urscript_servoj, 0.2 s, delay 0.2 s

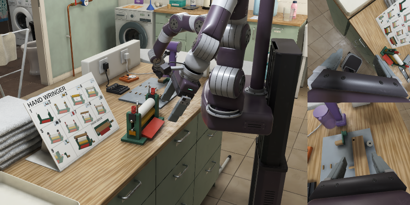R joints 37 53 31 62 -69 42 -53, 393 -611 102, -19 -63 -75, -96 29 0, 76. L joints 70 -9 0 141 36 50 111, 229 366 361, 45 -7 -89, 36 -90 25, 94. Torso joints 850. Base. Camera 80 1403 836, 17 -90 -40, -98 -19 0
servoj([0.6374, 0.9184, 0.5344, 1.0887, -1.2051, 0.7334, -0.9235]) # right
rq_move(49) # right
servoj([1.2267, -0.1623, -0.0021, 2.4574, 0.6256, 0.8653, 1.9298]) # left
rq_move(0) # left
set_torso([0.850])
set_base([0.000, 0.000, 0.0000])

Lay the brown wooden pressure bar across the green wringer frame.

servoj([0.6362, 0.9223, 0.5318, 1.0858, -1.2027, 0.7344, -0.9261]) # right
servoj([1.2221, -0.1618, -0.0019, 2.4573, 0.6261, 0.8627, 1.9328]) # left
